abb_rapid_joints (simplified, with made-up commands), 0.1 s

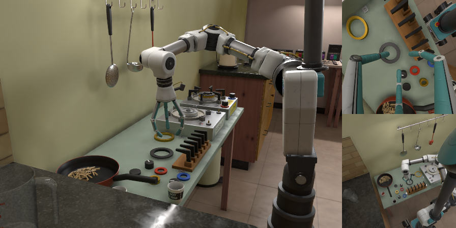R joints 117 26 -110 97 -75 87 133, 500 -64 906, -3 -16 -99, -40 91 -14, 61, tips 0 -37 199, 32 19 199, -32 19 199. Torso joints 263. Camera 142 1017 1357, 29 -90 -31, -95 -31 1
MoveAbsJ [116.7,26.3,-109.8,97.1,-75.5,87.4,132.6], v10, fine, tool0;
g_MoveTo 61.3;
Set_thumb [0.0,-36.9,199.2];
Set_index [32.4,18.8,199.3];
Set_middle [-31.8,18.6,199.2];
Set_torso [262.8];

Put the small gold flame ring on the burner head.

MoveAbsJ [113.3,19.3,-108.0,93.9,-75.8,83.3,130.5], v400, fine, tool0;
g_MoveTo 61.9;
Set_thumb [0.0,-37.1,199.3];
Set_index [32.2,18.2,199.5];
Set_middle [-32.6,19.0,199.0];
Set_torso [263.9];
